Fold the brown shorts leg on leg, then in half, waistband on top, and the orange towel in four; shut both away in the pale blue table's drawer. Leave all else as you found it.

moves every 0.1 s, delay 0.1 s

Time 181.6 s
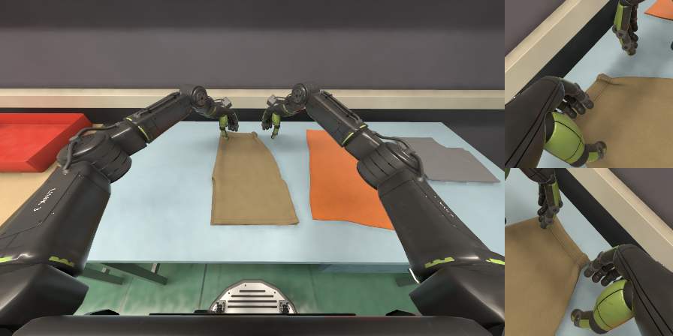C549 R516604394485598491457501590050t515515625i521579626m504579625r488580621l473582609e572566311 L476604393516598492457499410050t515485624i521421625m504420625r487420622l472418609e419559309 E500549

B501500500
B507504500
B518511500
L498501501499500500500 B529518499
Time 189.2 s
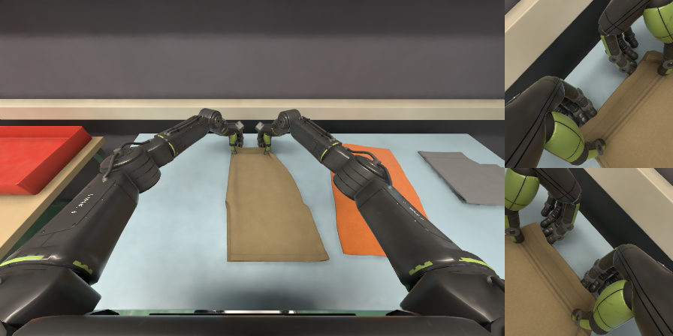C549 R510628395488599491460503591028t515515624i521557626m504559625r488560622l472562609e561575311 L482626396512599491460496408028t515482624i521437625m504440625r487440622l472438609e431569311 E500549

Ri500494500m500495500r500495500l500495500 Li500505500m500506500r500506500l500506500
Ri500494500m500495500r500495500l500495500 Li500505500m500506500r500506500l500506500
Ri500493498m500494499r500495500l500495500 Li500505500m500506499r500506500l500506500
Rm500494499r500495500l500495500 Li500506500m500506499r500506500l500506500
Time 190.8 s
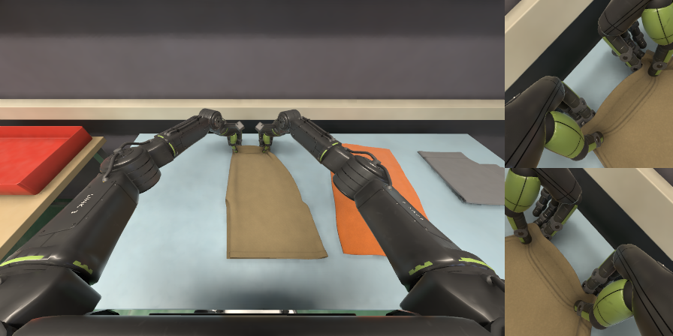C549 R510628396488599491460503591003t516527624i520543623m504547626r488547622l472549609e560575311 L482626396512599491460496408003t516472624i521454624m504454625r487452622l472450610e431569312 E500549

R501502499t504541481i498481489m501488493 L499503499t504460480
L499502499i497521488
Rt504540480 Lt504461481
Rt504540480 Lm502511493
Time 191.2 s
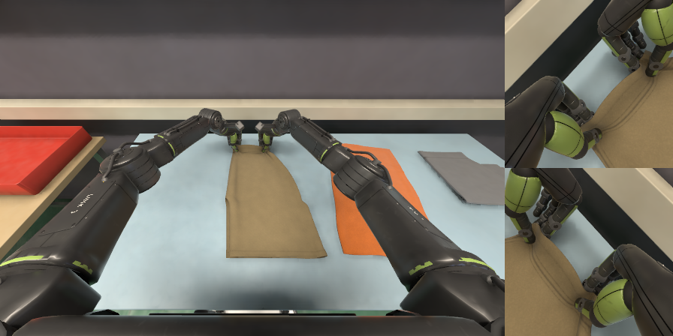C549 R510628395487599491459503591001t517530624i520545624m504547626r488547622l472549609e561575311 L482626396512599491460497408000t516468623i521454624m503454625r487452622l472450610e431569311 E500549

hold
hold
R502498498 L499498498
R502494497 L499494497501499500500
R502488496501501499500 L499488496502499500500
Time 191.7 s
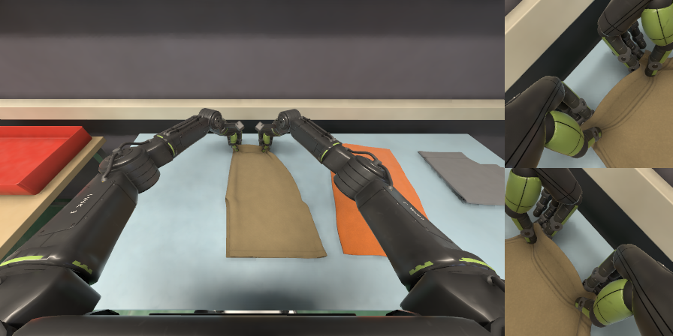C549 R510627395488599491459503591000t517531624i521546624m504546625r488547622l472549609e562575310 L482626395512599491461497408000t517466623i522452625m504454625r487452622l472451610e429568311 E500549

R502482495502501499500 L499482495t504463481
R501479495502500500500 L500479495502500501500
R502479495502500500500 L500480495
R501483496 L499485495501500500500
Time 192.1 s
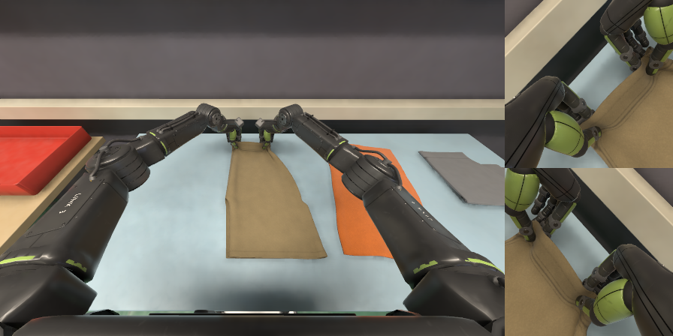C549 R511621393488599493460502592000t517533623i521547624m504545625r488547622l472549609e566573310 L482620394512599494461499408000t517465623i522452625m504454625r487452622l472451610e425566310 E500549

R501489497 L499489497
R500494498 L500494498501500500500
Ri497478488 L500497498
hold
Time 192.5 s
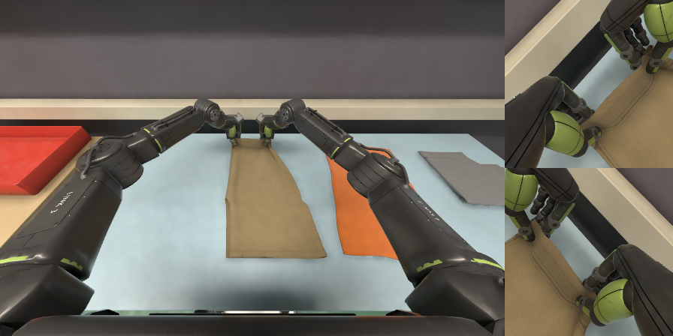C549 R511617393488599494460501592000t517533623i521547624m504545625r488547622l472549609e568572310 L481615393512599495461500408000t517465623i522452625m504454625r487452622l472451610e423564310 E500549

hold
R500493495501500500500 L499494496
R500487492502500500500t503537481 L499488494501499500500
R501482489503500500500 L499481490502499500500
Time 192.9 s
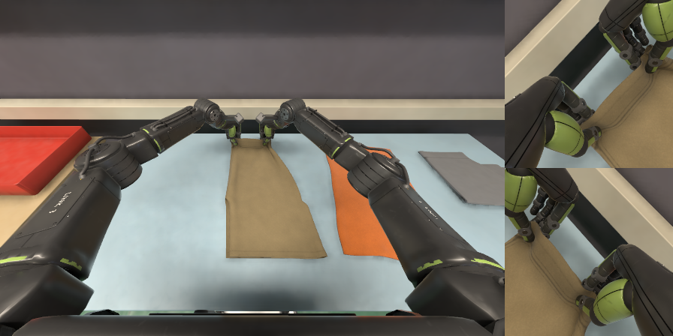C549 R511616392488599495460500592000t517534623i521547624m504545625r488547622l472549609e569572309 L481614392512599495461500408000t517465623i522452625m504454625r487452622l472451610e422564310 E500549

R501479486503500500500 L499478487502500500500
R501478484503500501500 L499477486503500500500e485490496
R501478484503500500500 L499478484503500500500e484490495
R500479483504500500500 L500479483503500500500e485490495
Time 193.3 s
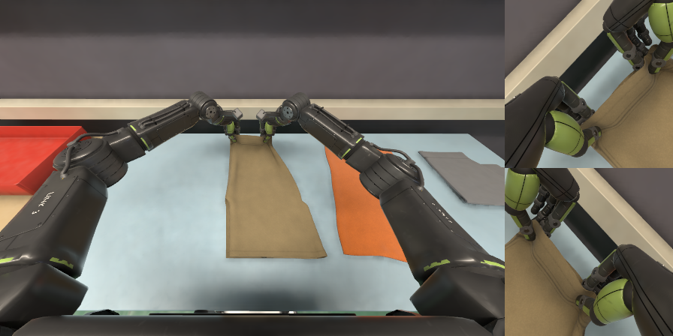C549 R511606386488599500461495592000t517534623i521547625m504545625r488547622l472549609e578571308 L481605387512599500462504408000t517465623i522452625m504454625r487452622l472451610e413559307 E500549

R500480481504501500500 L500479482504499499500e484491494
R501481480504501500500e515495495 L500480480505499500500e484495494
R501482480505500500500 L500481480505500500500e487496494
R501486483504500500500 L500485484504500500500
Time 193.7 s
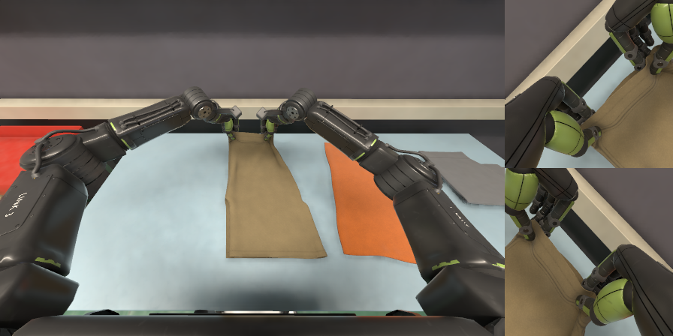C549 R511597379488599507461488592000t517534623i521547625m504545625r488547622l472549609e585569305 L481596379512599507463511408000t517465623i522452625m504454625r487452622l472451610e406556304 E500549

R500490487502500500500 L500490488
R500494493501500500500 L500495493501500500500
hold
L500499499
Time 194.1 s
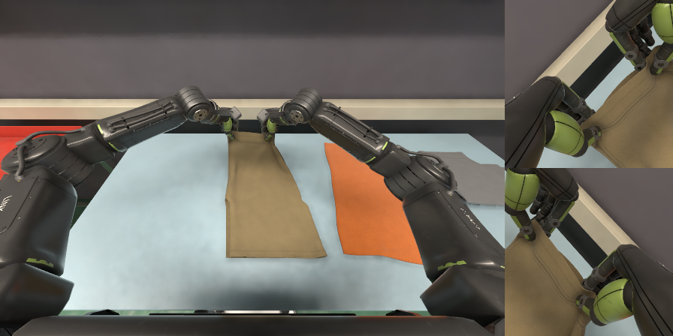C549 R511594375488599511462485591000t517534623i521547625m504546625r488547622l472549609e587569305 L481593376512599511463514408000t517465623i522452625m504454625r487452622l472451610e403556303 E500549

hold
hold
hold
B497500500
B488500500
